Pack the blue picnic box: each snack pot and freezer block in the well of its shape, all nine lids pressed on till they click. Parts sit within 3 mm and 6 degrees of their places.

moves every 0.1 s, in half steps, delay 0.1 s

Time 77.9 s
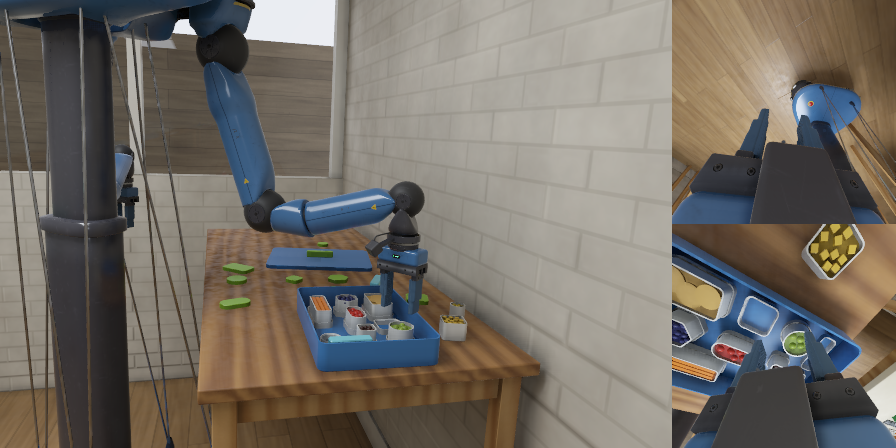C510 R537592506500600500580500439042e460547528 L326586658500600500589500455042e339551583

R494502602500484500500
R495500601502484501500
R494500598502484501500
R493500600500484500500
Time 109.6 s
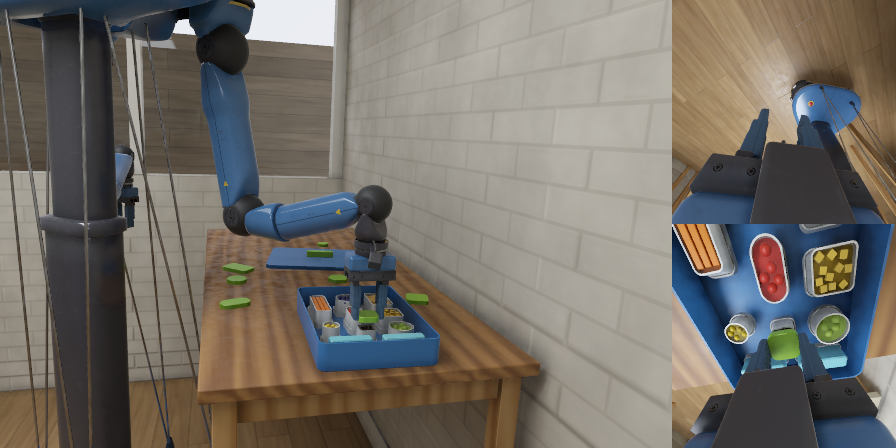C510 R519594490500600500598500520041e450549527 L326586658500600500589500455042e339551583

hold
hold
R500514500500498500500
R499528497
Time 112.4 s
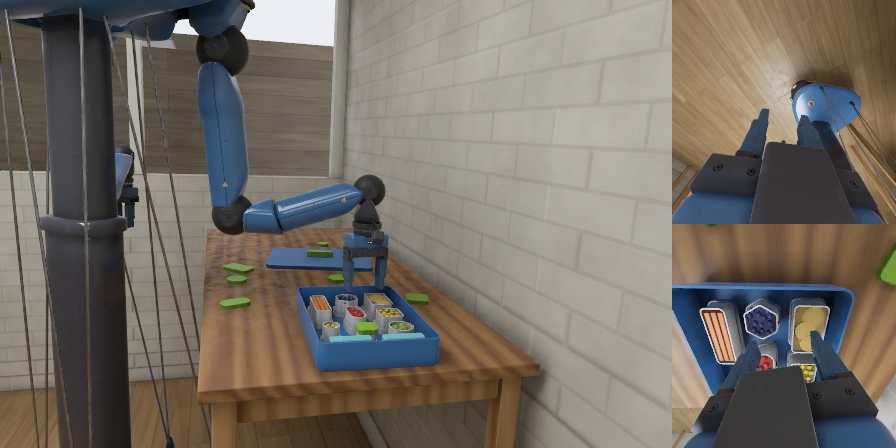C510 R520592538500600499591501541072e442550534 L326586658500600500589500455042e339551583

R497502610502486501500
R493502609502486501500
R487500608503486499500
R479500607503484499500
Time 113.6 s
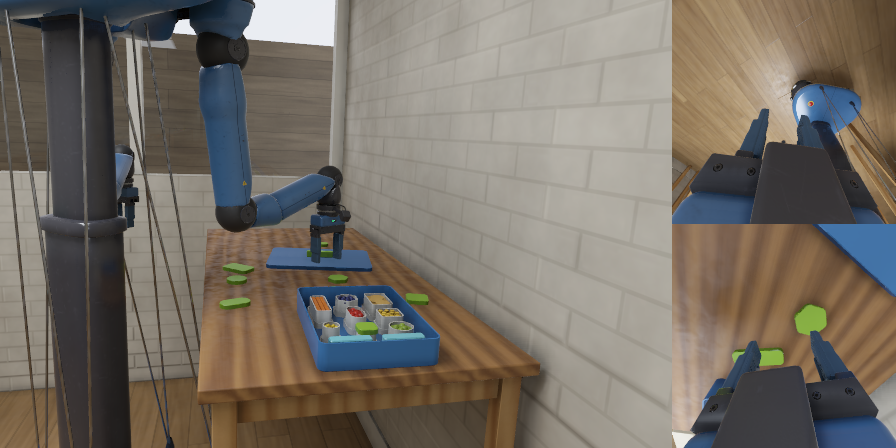C510 R492592600500600499571500570072e441550541 L326586658500600500589500455042e339551583

R403502551502484501500
R400500543502486501500
R398500538501486503500
R397500535501486503500
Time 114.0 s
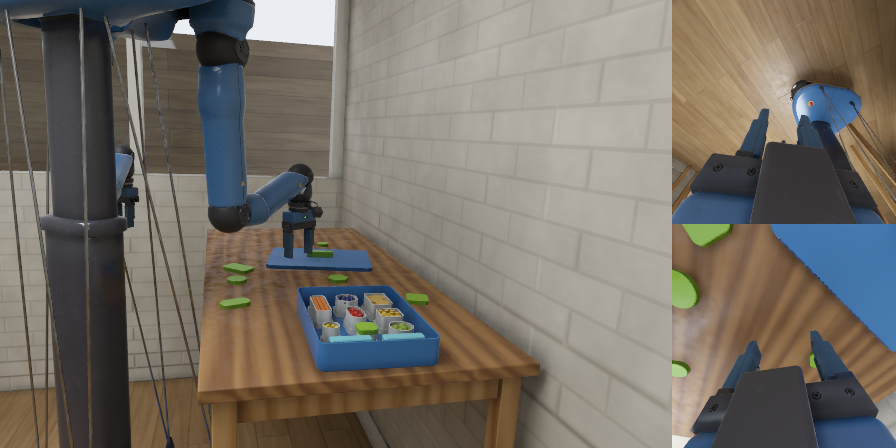C510 R470592609500600499563500578072e438551538 L326586658500600500589500455042e339551583

R397500535502488501500
R398500533501488503500
R398502533501486503500
R399510534499486502500
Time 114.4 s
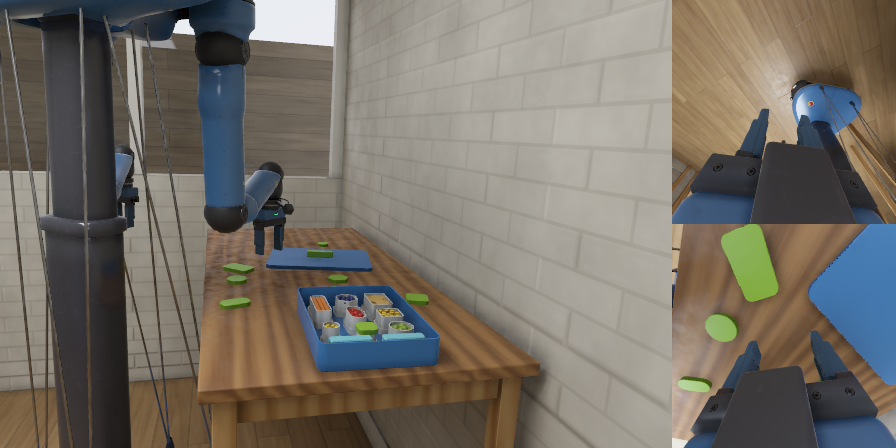C510 R448593616500600500555500584072e437551539 L326586658500600500589500455042e339551583

R405518532499488502500
R420528528502490501500
R438538521502492501500
R464538512
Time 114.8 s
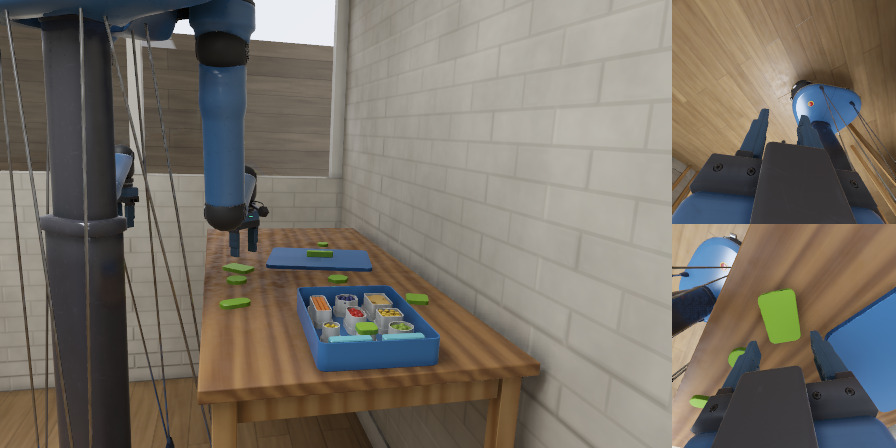C510 R430599622501600500548500588072e435550543 L326586658500600500589500455042e339551583

R484530506
R495518502
R498510499
hold
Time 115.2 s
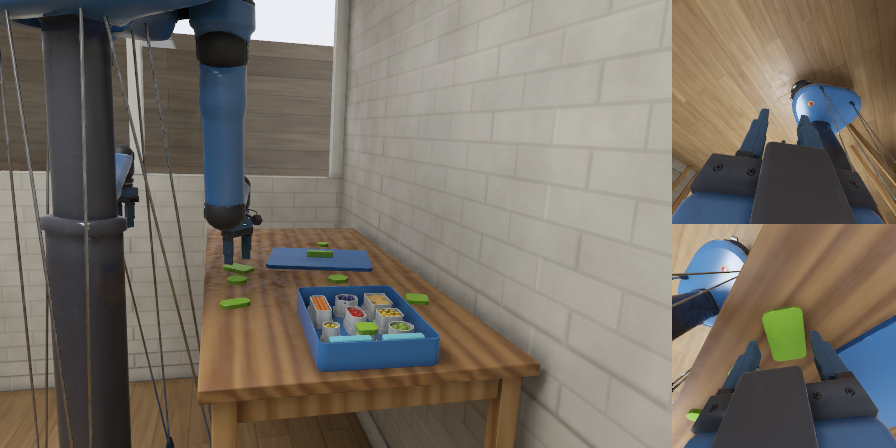C510 R428603623500600500548500588072e435550543 L326586658500600500589500455042e339551583

R500500500
hold
hold
R504514502
R505528504
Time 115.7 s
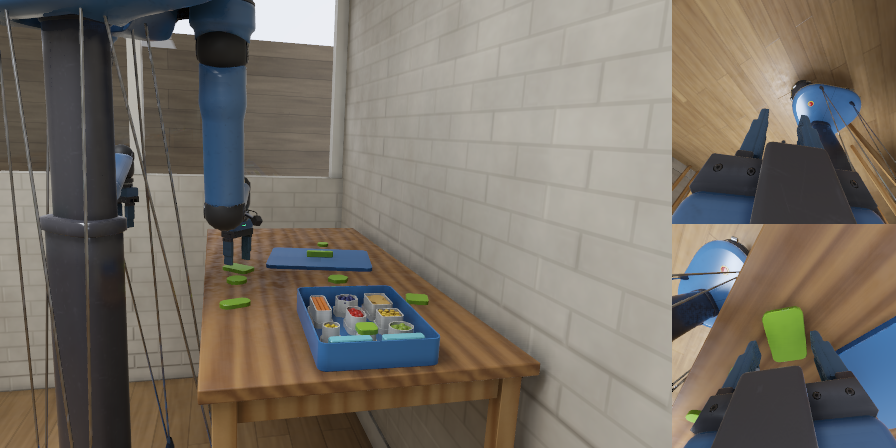C510 R428604623500600500548500588072e435550543 L326586658500600500589500455042e339551583

R503528503
R502520501
R500512500
hold
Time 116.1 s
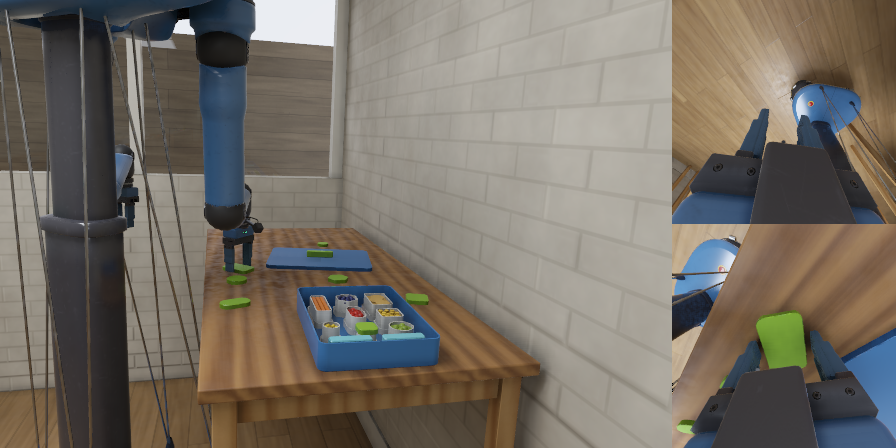C510 R428609623500600500548500588072e435550544 L326586658500600500589500455042e339551583

hold
R500498500500502500460
R500498500500502500460
R500498500500500500460
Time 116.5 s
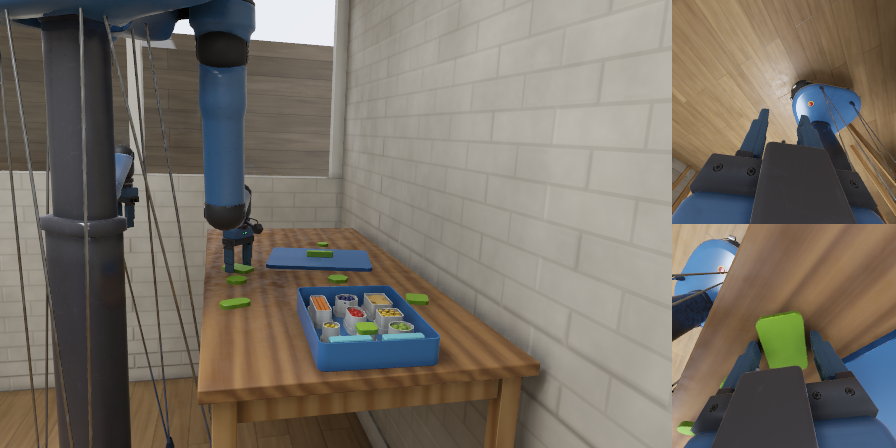C510 R428609624500600500548500587067e435550544 L326586658500600500589500455042e339551583

R501500498500500500460
R501500498500500500490
R500500500500500500490
R500500500500500500490
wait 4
R503474499
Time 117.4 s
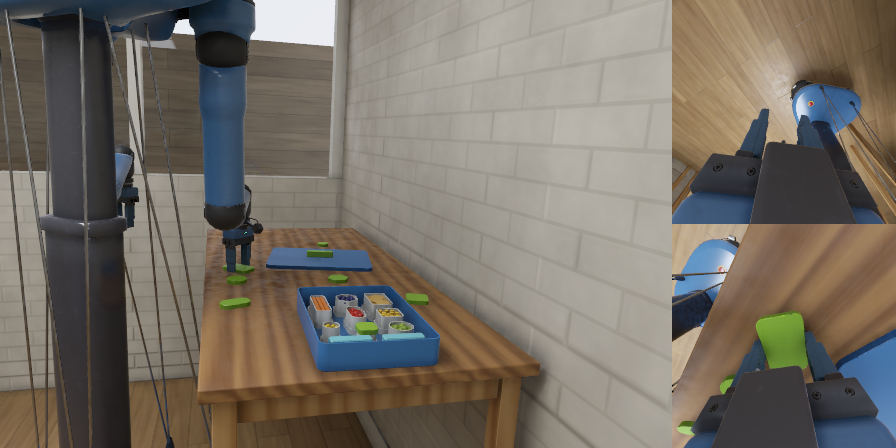C510 R428609623500600500548500588057e435550544 L326586658500600500589500455042e339551583

R511446496500502500500
R532432488500506500500
R556432477500510500500
R577448469500514500500
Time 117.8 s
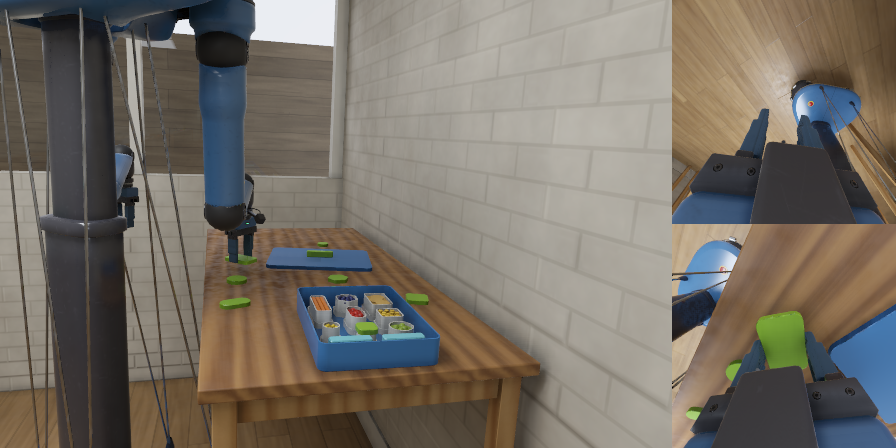C510 R433598622500600500551500586057e436550542 L326586658500600500589500455042e339551583

R591466464498518499500
R597484460498518499500
R599494461498518499500
R600500457498520499500
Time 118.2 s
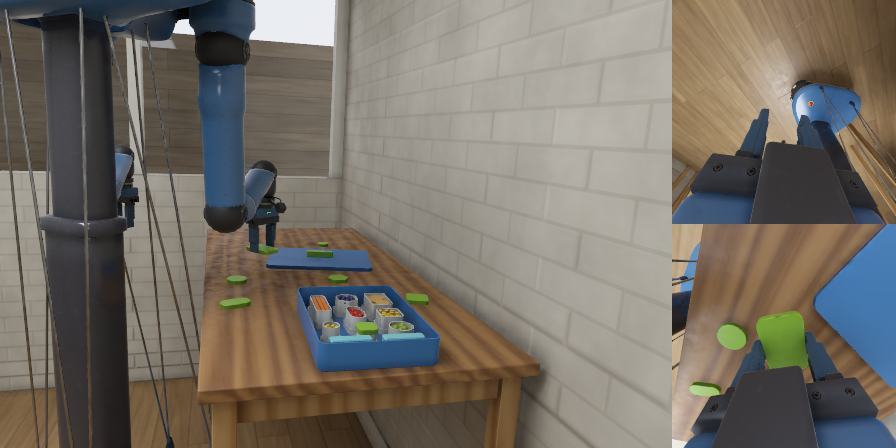C510 R453591614499600500562500579057e437551537 L326586658500600500589500455042e339551583

R601500455499520497500
R598500452499520497500
R594500446501520498500
R591502438501520498500
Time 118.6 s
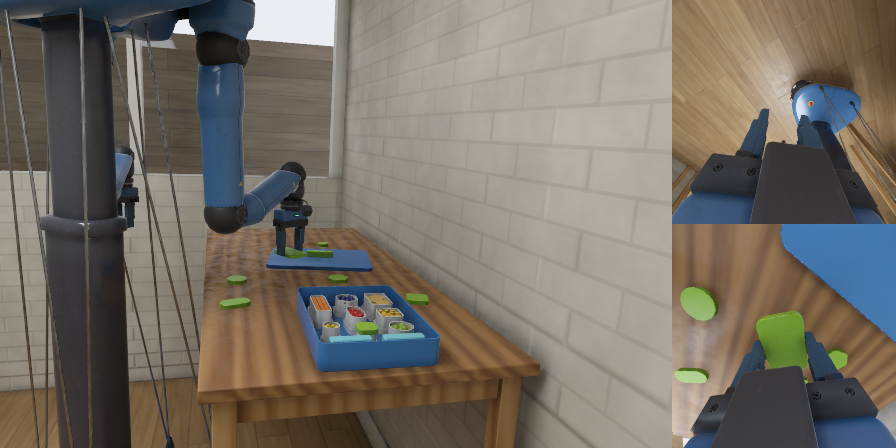C510 R474591604499600500573501569057e437551536 L326586658500600500589500455042e339551583

R587502433499520497500
R582500429498520499500
R580500424498520499500
R575502420498520499500
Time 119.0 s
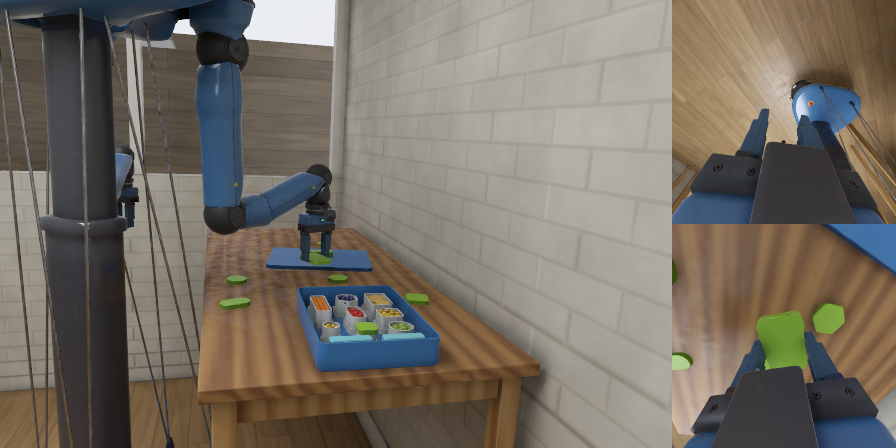C510 R493591589499600501582501557057e437551535 L326586658500600500589500455042e339551583

R571502415499520497500
R565500413499520497500
R562500409498520499500
R559500408498520499500
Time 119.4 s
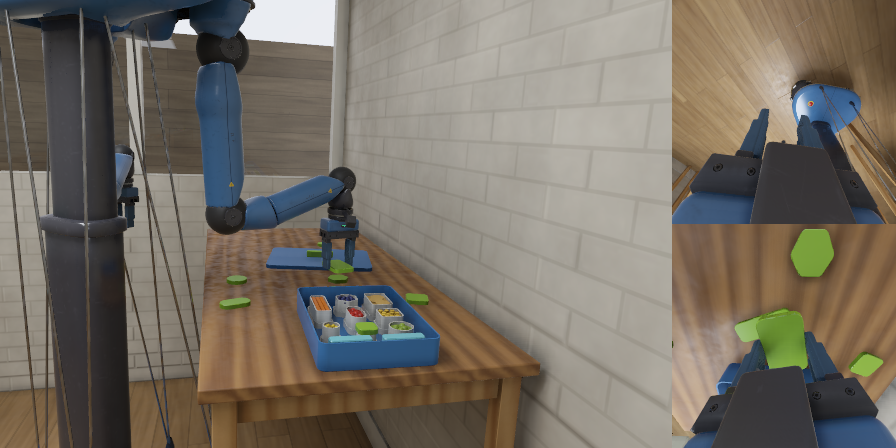C510 R508591571499600501590500544057e439551536 L326586658500600500589500455042e339551583

R558502405498518499500
R557502407496518498500
R555502411496518498500
R550504417498518499500
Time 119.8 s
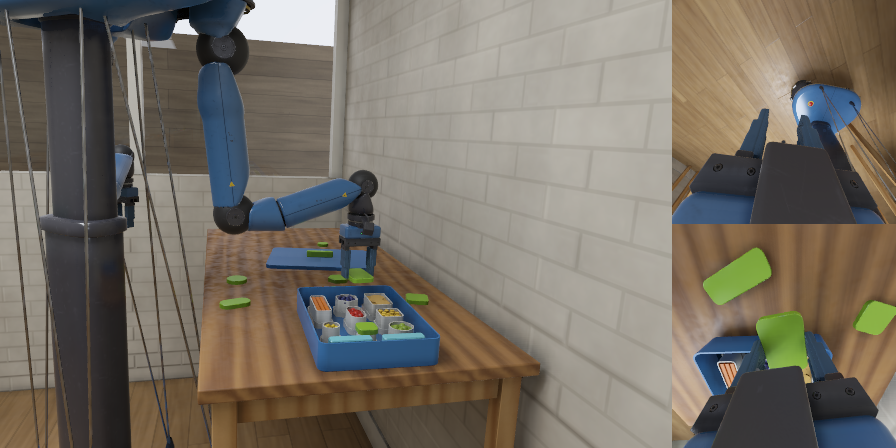C510 R520592551499600500595501530057e445550536 L326586658500600500589500455042e339551583

R545504428498516499500
R533506447498510499500
R520510465500506500500
R512510483
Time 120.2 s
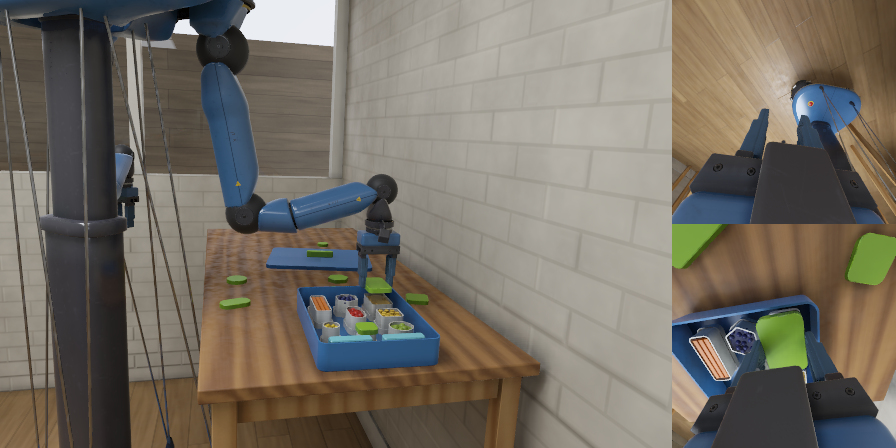C510 R528593537499600500598501521057e451549534 L326586658500600500589500455042e339551583

R504508495
hold
R500502500
hold
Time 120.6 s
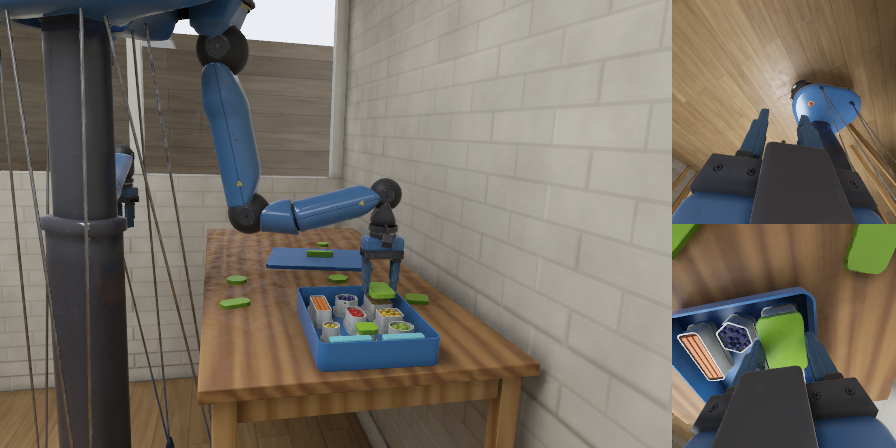C510 R530594536499600500598501520057e451549534 L326586658500600500589500455042e339551583

R500500500
hold
hold
R498514499498502499500
R496528498499502497500
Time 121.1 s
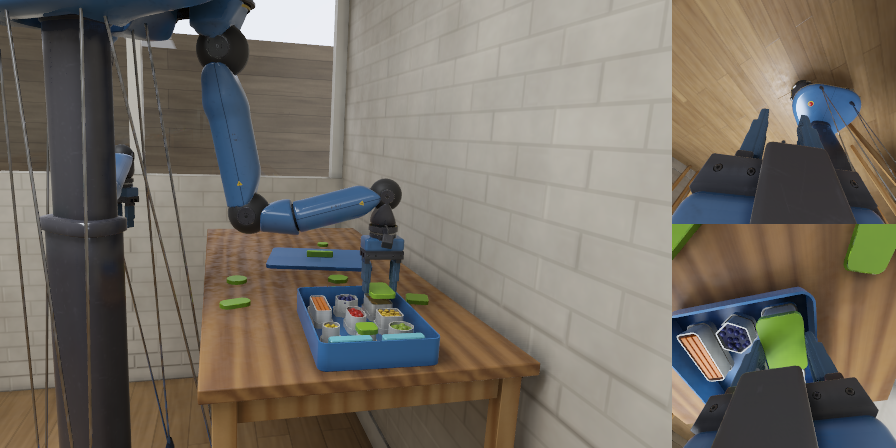C510 R529596536499600500598501520057e451549534 L326586658500600500589500455042e339551583

R496528498
R499524497
R500522500
R500520500
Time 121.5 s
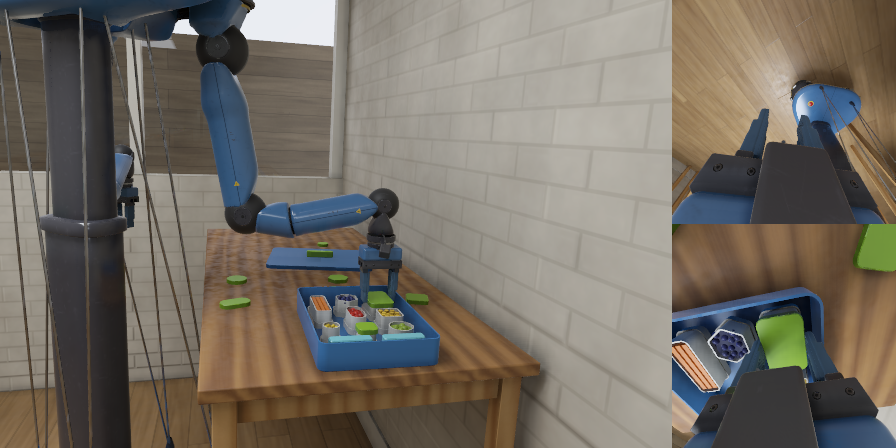C510 R529600535500600500598500519057e450550534 L326586658500600500589500455042e339551583

R500522500
hold
hold
R500512500
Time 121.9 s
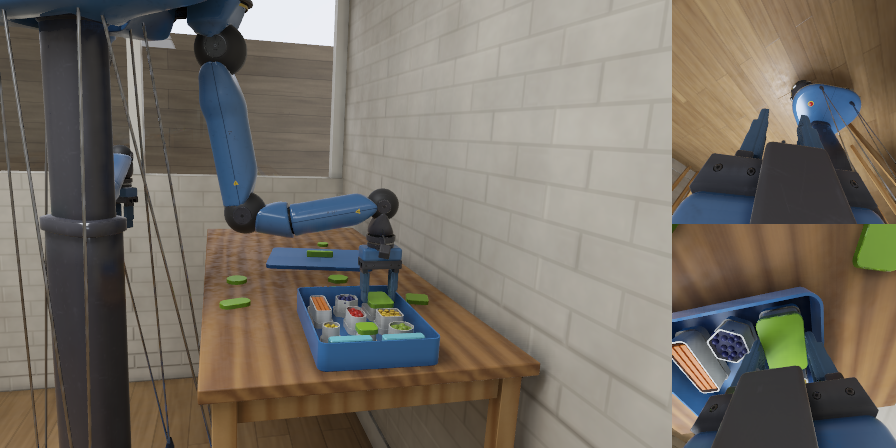C510 R529600535501600500598499519057e450550534 L325586658500600500589500455042e339551583

R500502500499500502510
R500502500499500502507
hold
hold
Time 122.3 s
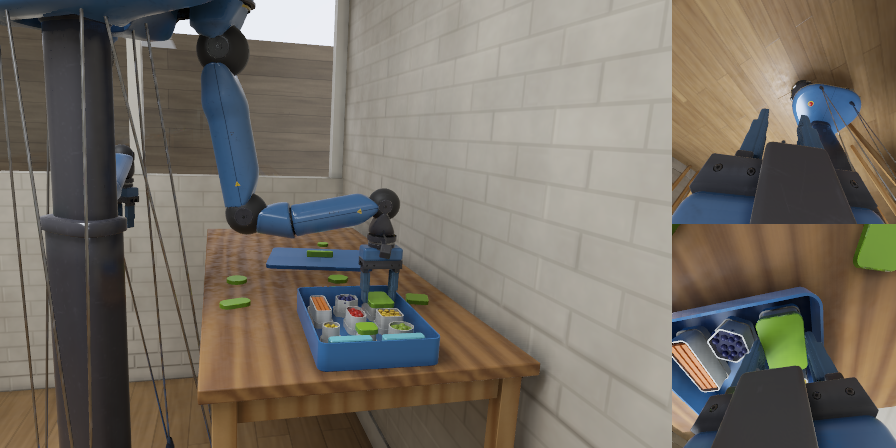C510 R529600535500600500598500519057e450550534 L326586658500600500589500455042e339551583

hold
R500500500
R502494501
R501470503
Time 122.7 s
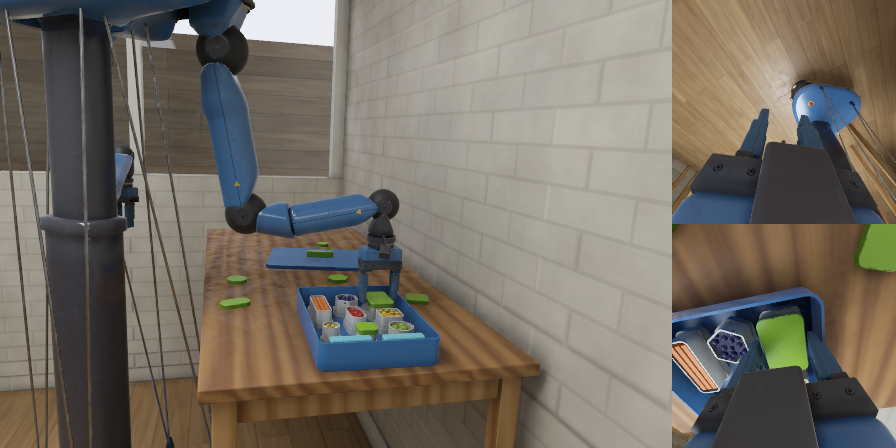C510 R529600535500600500598500519064e450550534 L326586658500600500589500455042e339551583

R508450508501502498508
R533460534500510500500
R562482563500518500500
R578496576500520500500
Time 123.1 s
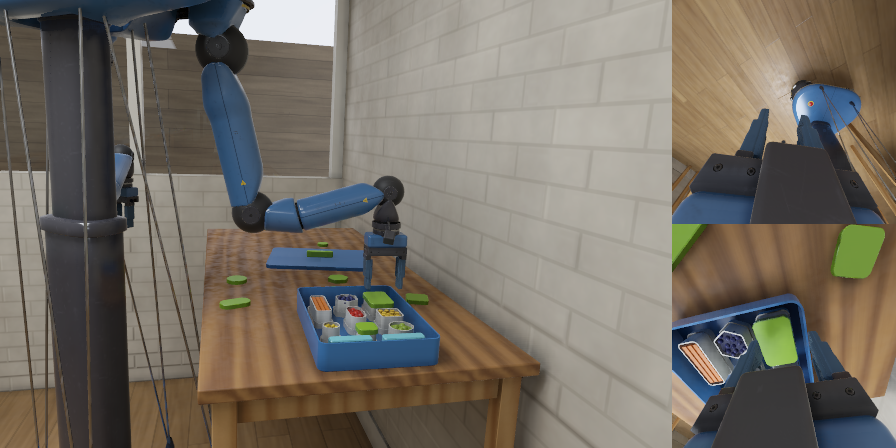C510 R536592543501600500599499512072e458548536 L326586658500600500589500455042e339551583

R581500580500522500500
R579502579500522500500
R574508575500522500500
R557526558501518498500
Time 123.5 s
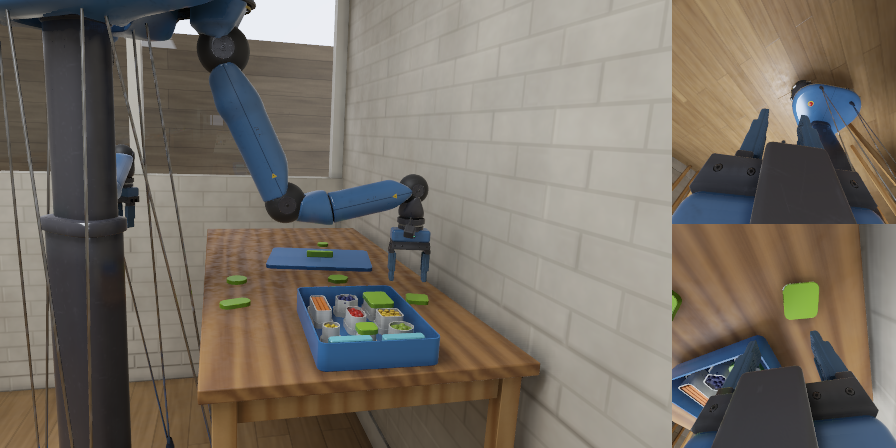C510 R553594560500600499600500496072e476541543 L326586658500600500589500455042e339551583

R538542539501512498500
R518544519
R506536505
R501522498
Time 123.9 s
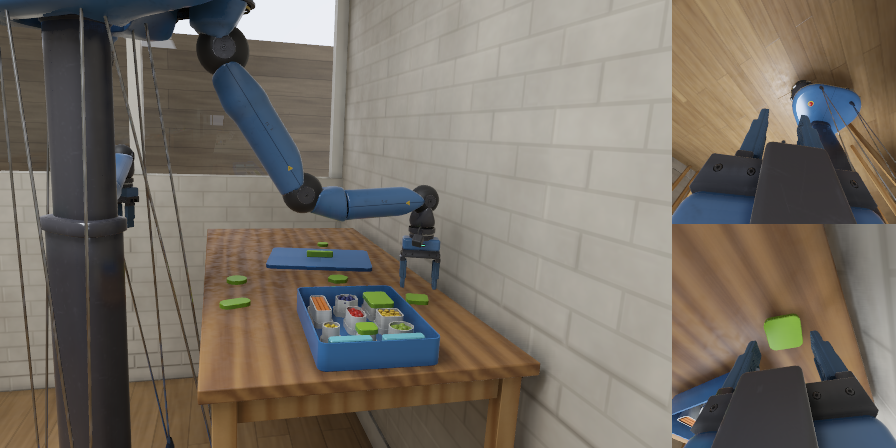C510 R559602566500600499600500490072e481538546 L326586658500600500589500455042e339551583

R499510497
hold
hold
hold
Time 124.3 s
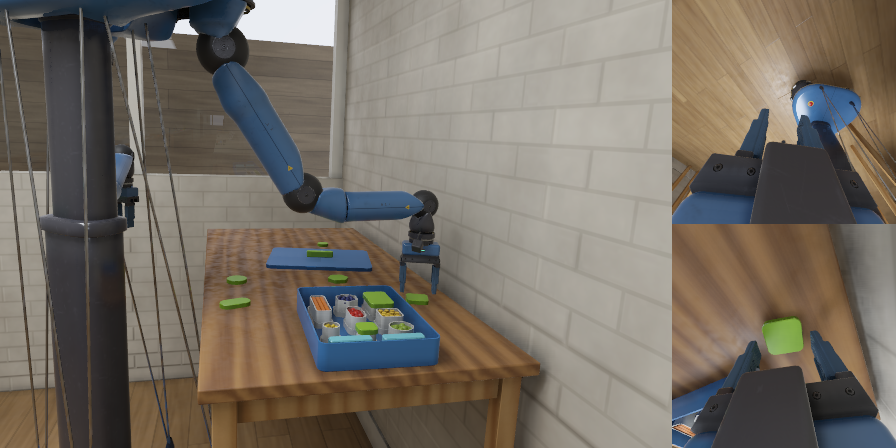C510 R558604565500600499600500490072e481538546 L326586658500600500589500455042e339551583

R499514502502500501500
R497528501
R498528499
R500520500
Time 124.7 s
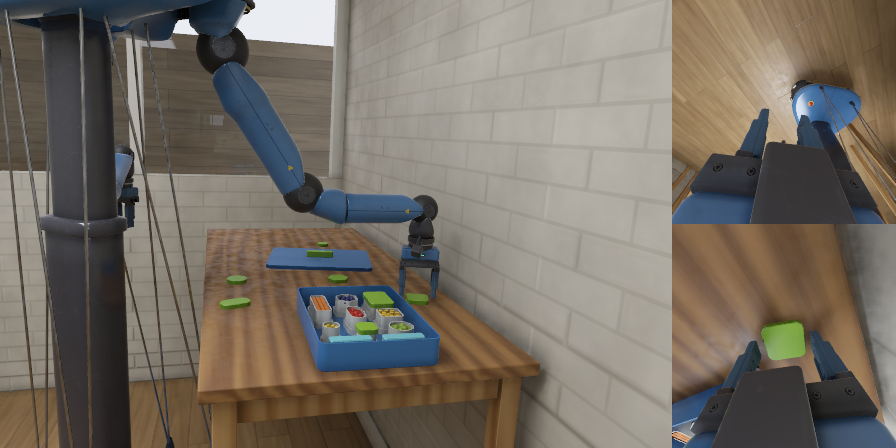C510 R558608566500600500600500490072e482538546 L326586658500600500589500455042e339551583

hold
hold
R500500500500500500460
R498500499500500500460
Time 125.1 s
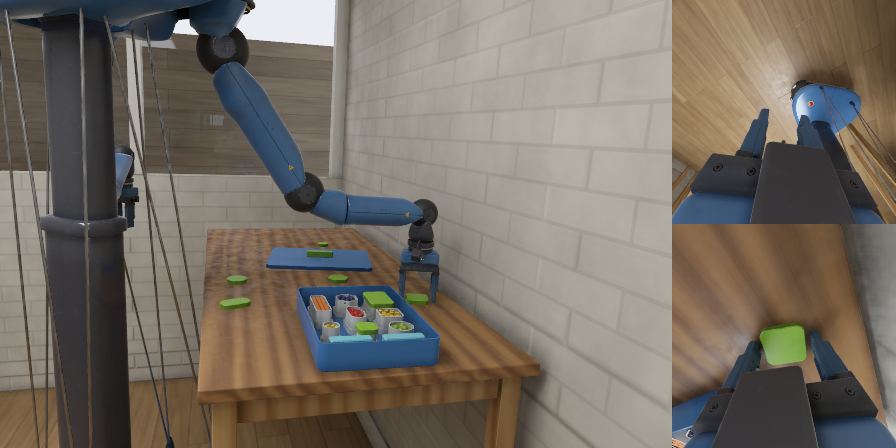C510 R558609566500600500600500490072e482537546 L326586658500600500589500455042e339551583

R500500500500500500460
R500500500500500500460
R500500500500500500490
R500500500500500500490
R500500500500500500490
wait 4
R499476497
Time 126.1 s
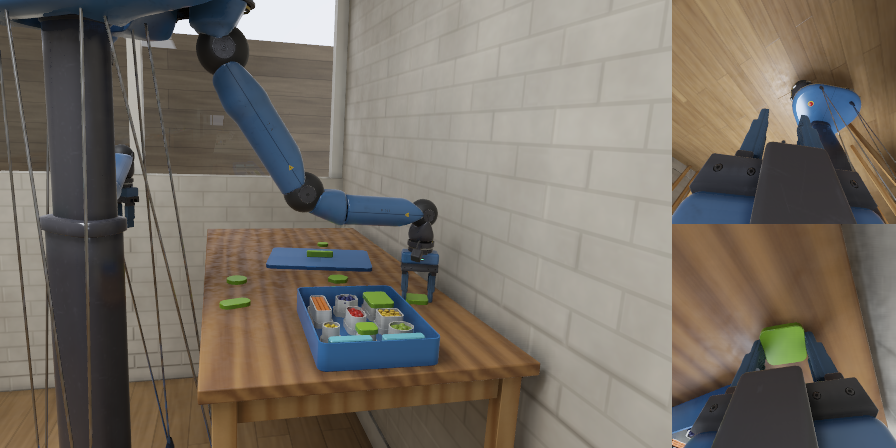C510 R558609566500600500600500490057e482537546 L326586658500600500589500455042e339551583

R495452491
R487438475500496500500
R478434455500492500500
R471444437500490500500
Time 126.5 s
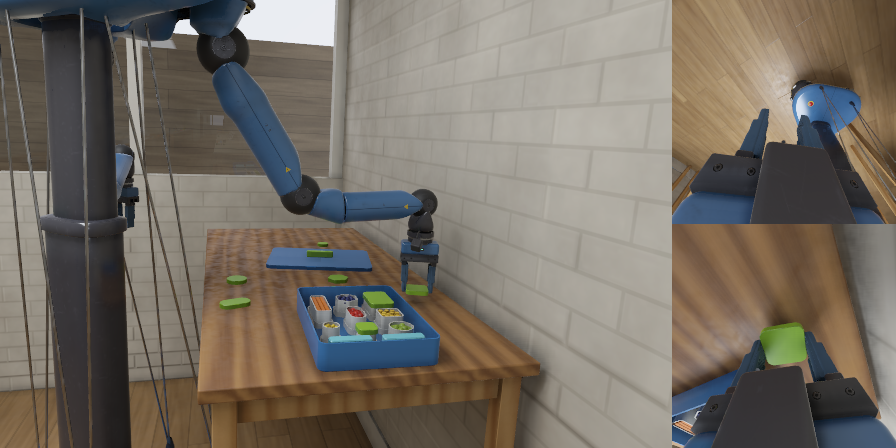C510 R557599562501600500600499493057e477540543 L326586659500600500589500455042e339551583

R464462425499488502500
R459480416499486502500
R458490411499486502500
R457496409500486500500
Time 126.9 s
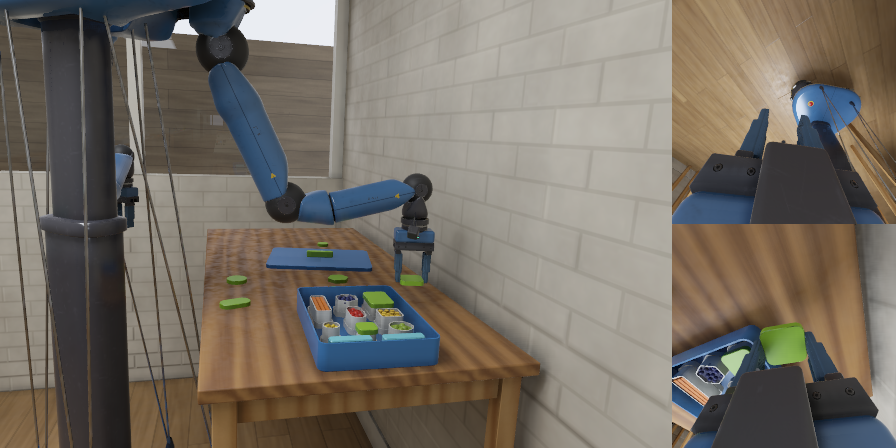C510 R549591545500600500600500502057e468545537 L326586658500600500589500455042e339551583

R458500411500486500500
R458502413499486502500
R459504416499486502500
R464504425498488499500
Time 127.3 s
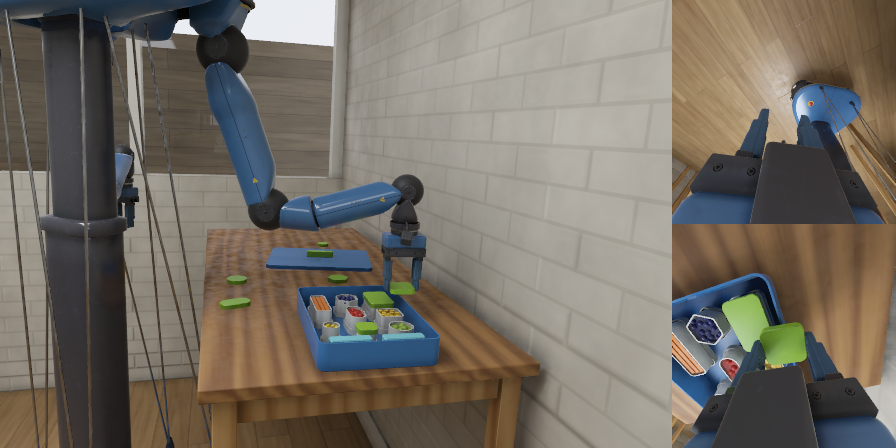C510 R540591526500600501599500513057e460547531 L326586658500600500589500455042e339551583

R471506437498490499500
R479508453499492502500
R487508470
R493508486498498499500
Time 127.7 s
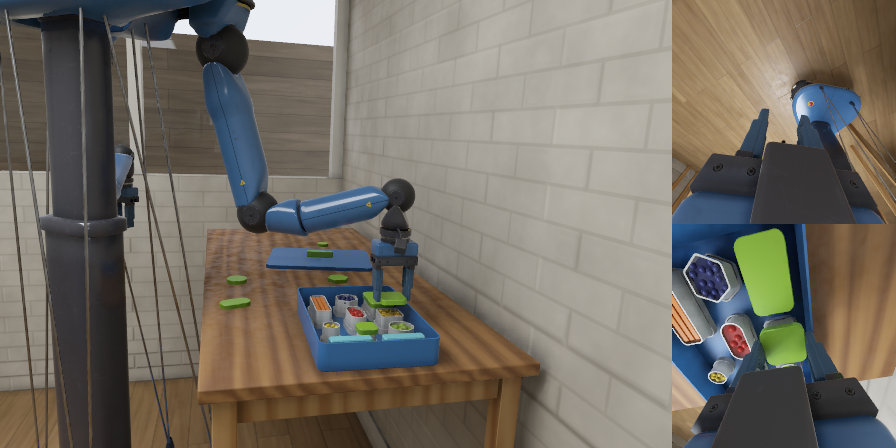C510 R534593513500600501598500520057e457548529 L326586658500600500589500455042e339551583

R497506497
R500504500500500500500
R500504500
hold
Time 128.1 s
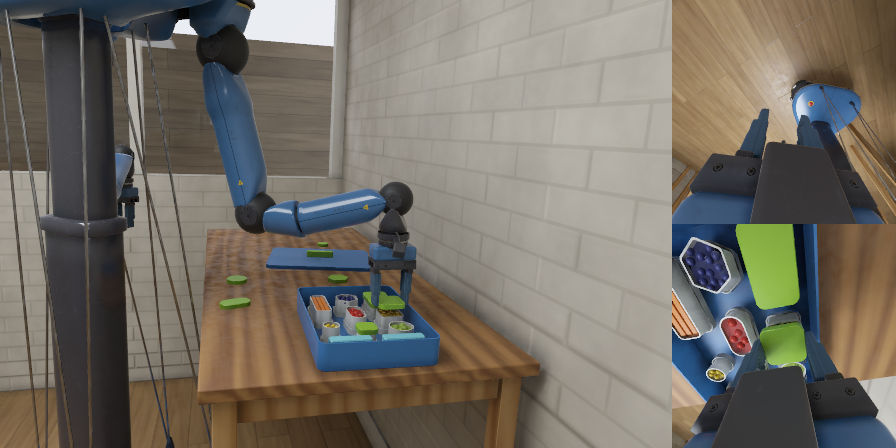C510 R533594512500600500598500520057e456548530 L326586658500600500589500455042e339551583

R500500500
hold
hold
R502514501
R503528499
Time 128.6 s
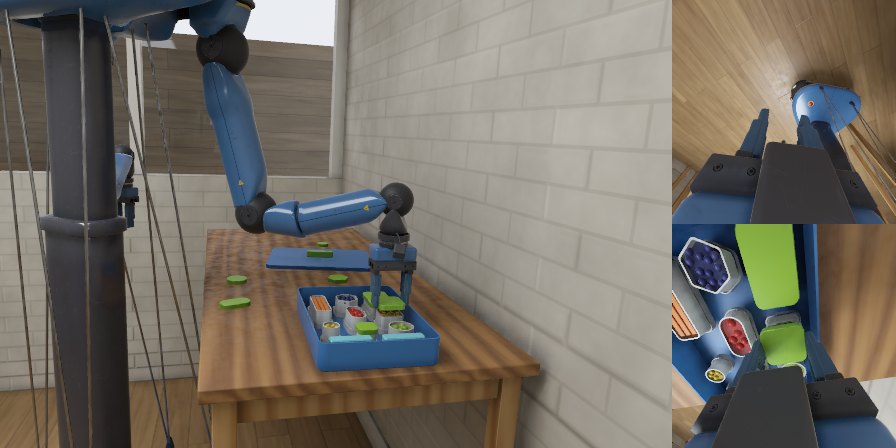C510 R533595512500600500598500520057e456548530 L326586658500600500589500455042e339551583

R503530499
R500526500
R500522500
R500520500
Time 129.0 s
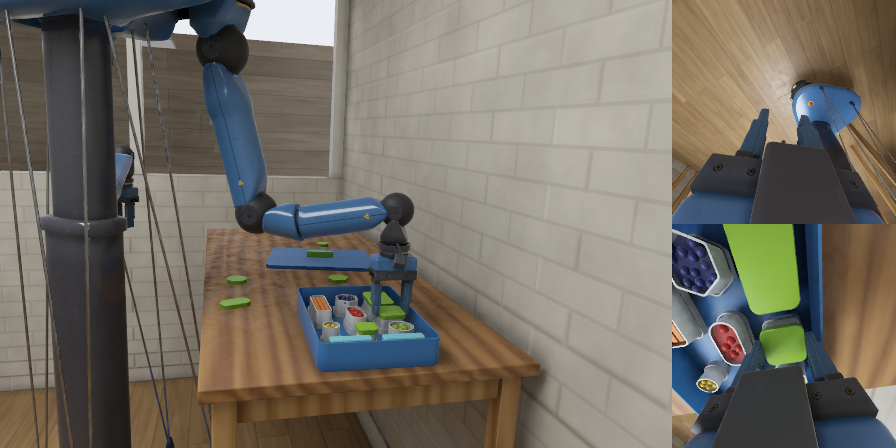C510 R534600512500600500598500520057e456548530 L326586658500600500589500455042e339551583

R500520500
hold
hold
R500510500
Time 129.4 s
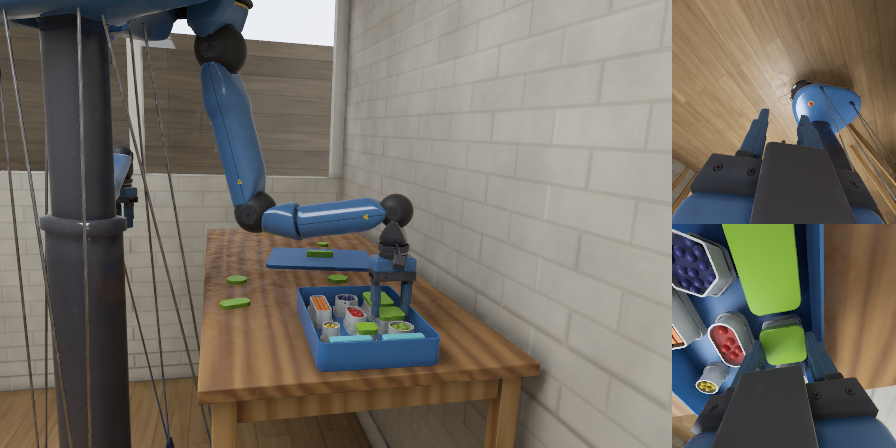C510 R534600512500600500598500520057e457548529 L325586659500600500589500455042e339551583

R500502500500500500510
R500500500500500500507
hold
hold
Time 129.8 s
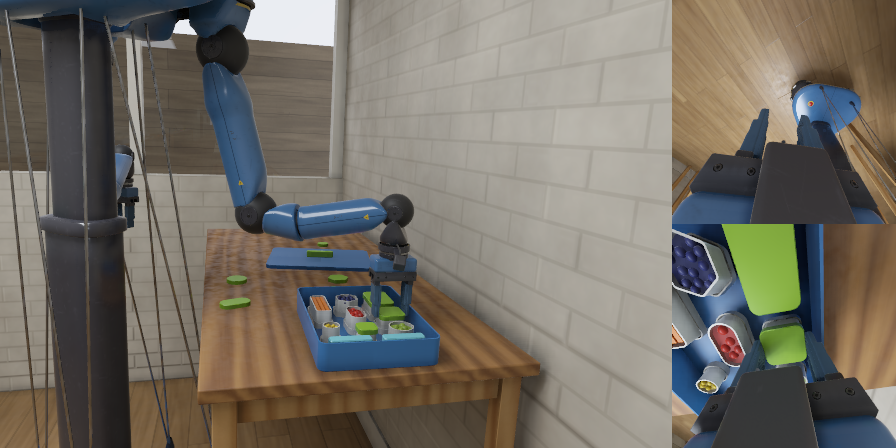C510 R534600512500600500598500520064e456548530 L326586658500600500589500455042e339551583

R498496504
R495480515500502500500
R490464533500506500500
R482464560500510500500
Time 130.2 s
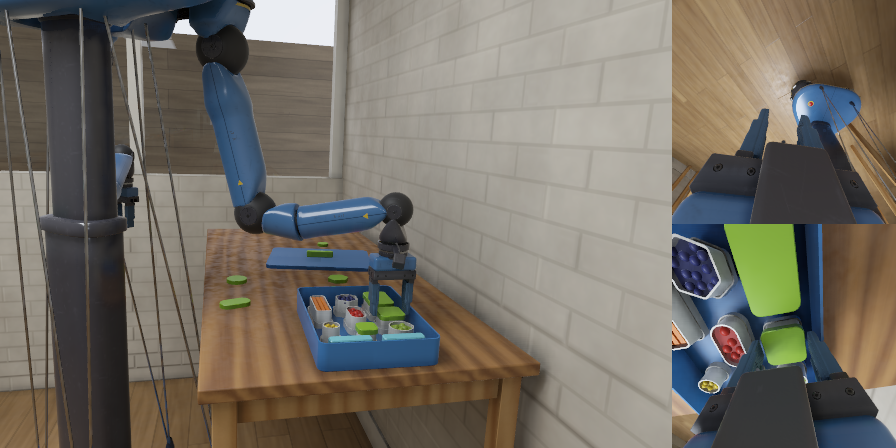C510 R533598515500600500598500519064e455549531 L326586658500600500589500455042e339551583

R473474584500512500508
R468484597500514500500
R468492602502514501500
R470498603502514501500
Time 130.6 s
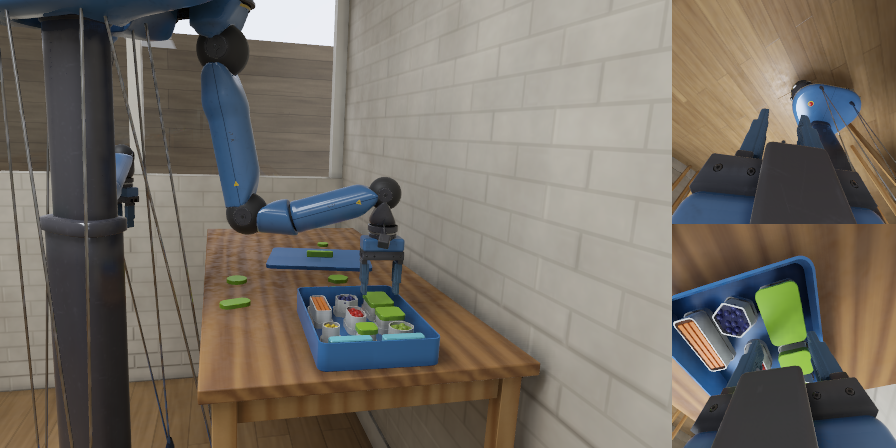C510 R527592533501600499600500509072e448550534 L326586658500600500589500455042e339551583

R470500603502514501500
R470500603502514501500
R467502604502514501500
R467502604502516501500
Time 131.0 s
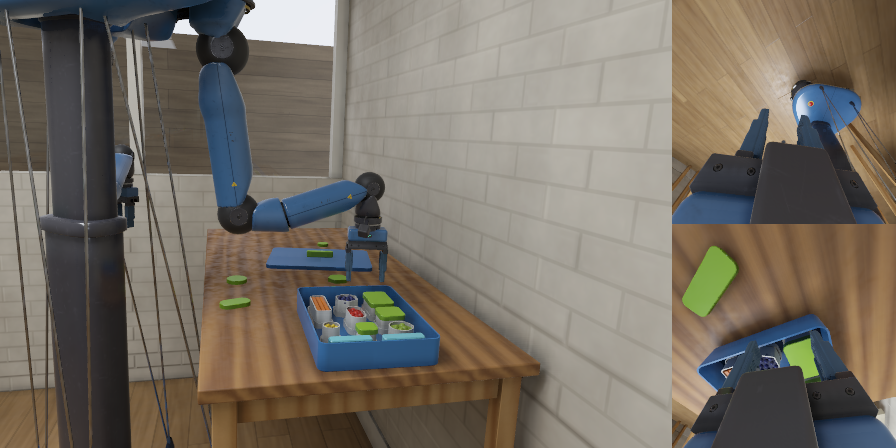C510 R520592556500600500600500499072e444550536 L326586658500600500589500455042e339551583

R465500603500516500500
R463500602500514500500
R460500600502516501500
R453500595502516501500
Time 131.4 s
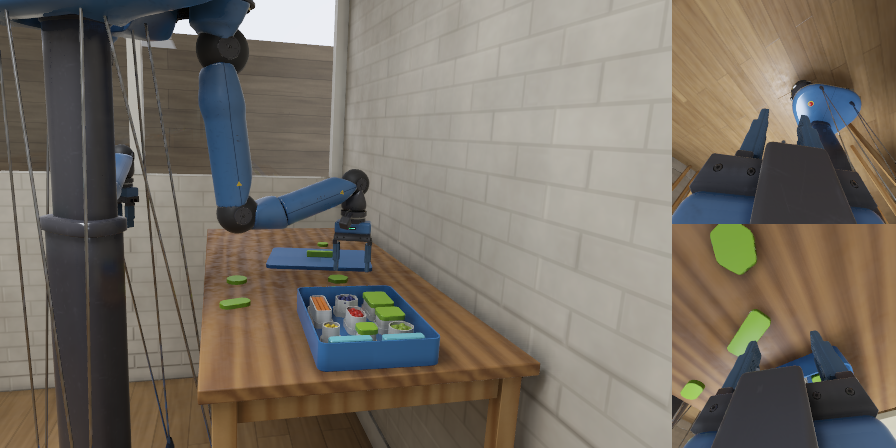C510 R512592578500600499599499487072e444550539 L326586658500600500589500455042e339551583

R446500592502516501500
R435500587502518501500
R426500579502518501500
R415500563502516501500
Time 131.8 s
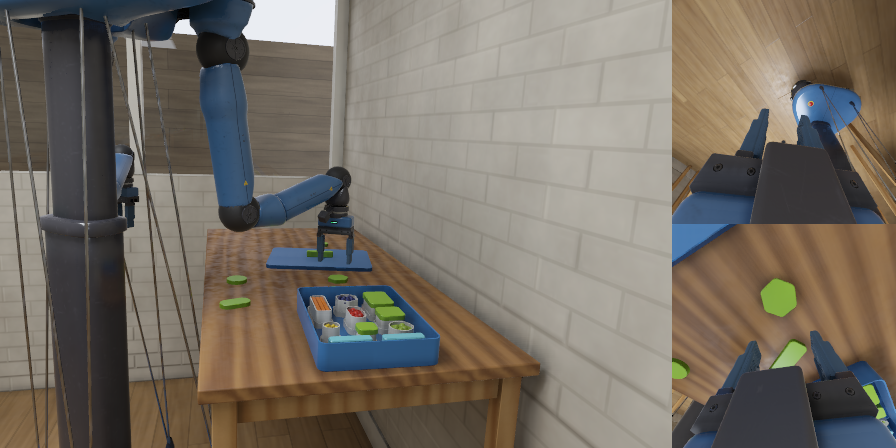C510 R499592597500600499597499474072e443550542 L326586658500600500589500455042e339551583

R406500548502516501500
R400500528502516501500
R394500507502514501500
R394500488502512501500
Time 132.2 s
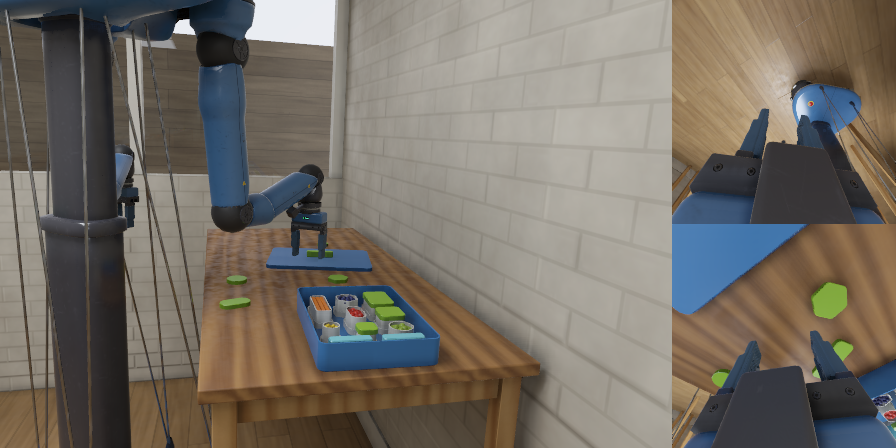C510 R478592606501600500593499463072e437551537 L326586659500600500589500455042e339551583

R397500476501510503500
R397502470501510503500
R398504468499510502500
R400510469499510502500
